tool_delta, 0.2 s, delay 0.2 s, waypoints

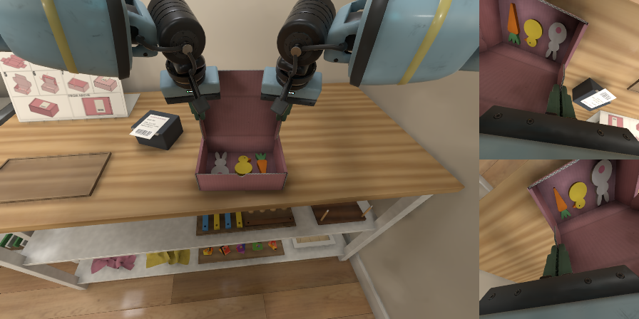R 104 277 408, 3 94 35, -98 -4 17, 2. L -100 277 412, -2 94 34, -99 3 -14, 2. Base. Head 0 47. Camera 467, 0 73 68, 100 0 0

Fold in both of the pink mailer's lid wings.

R535490509495466503498 L536510510505466497498 B500500500 E496496
